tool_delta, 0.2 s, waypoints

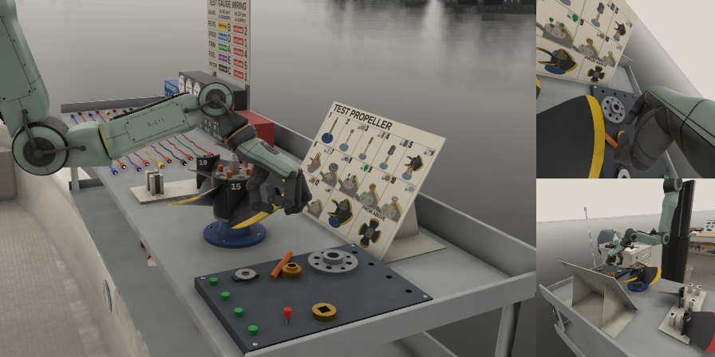R 28 464 1099, 2 99 -15, 96 -6 -26, 10, tips 23 35 128, 24 76 130, 8 52 89, -14 48 79. Base. Camera 1466, 0 33 94, 100 -1 0

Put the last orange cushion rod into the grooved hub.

R492508527500505505501t499500500i499502500m500500500r500500501 B500500500
